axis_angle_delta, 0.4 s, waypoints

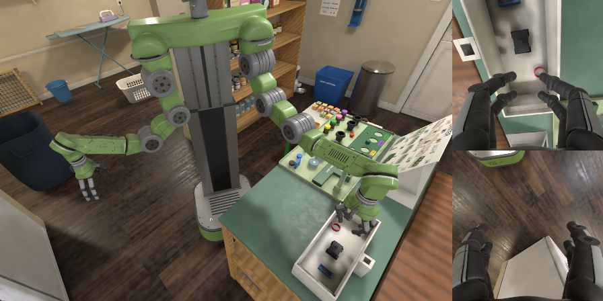R 188 -584 106, 0 0 -100, 100 -10 0, 126, tips 18 -74 147, 18 74 147, -18 74 147, -18 -74 147. L 636 369 112, 1 0 -100, -93 -36 -1, 37, tips 18 26 146, 18 -26 146, -18 -26 147, -18 27 146. Base. Camera 919 -89 853, -72 11 -69, 22 97 -8

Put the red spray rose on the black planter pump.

right position: 0.0 0.0 0.0; rotation: 0.01 0.27 0.96 0.6; middle: 0.0 0.0 0.0; ring: 0.0 0.0 0.0
left position: -6.0 7.6 2.5; rotation: 0.01 0.05 -1.00 13.7; gripper: 3.6; thumb: 0.0 0.0 0.0; index: 0.0 0.0 0.0; middle: 0.0 0.0 0.0; ring: 0.0 0.0 0.0
base: 0.0 0.0 0.0
